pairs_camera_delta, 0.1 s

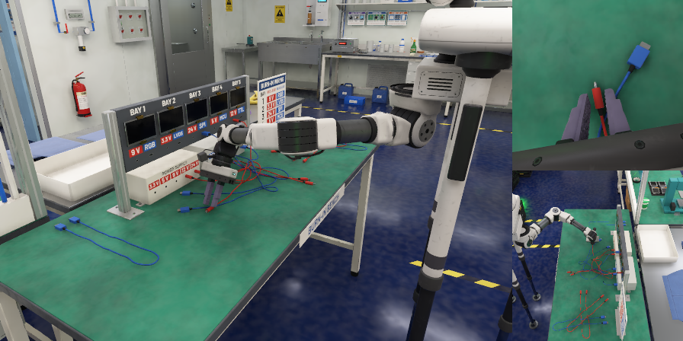R -146 101 1182, -26 96 -3, -85 -22 48, 21. Base. Camera 587, -1 -92 -39

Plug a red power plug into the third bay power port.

position x=+0 y=+8 z=+2 rotation rx=-0.5 ry=+0.0 rz=-0.1 | base forward=+0 left=+0 turn_left=+0.0
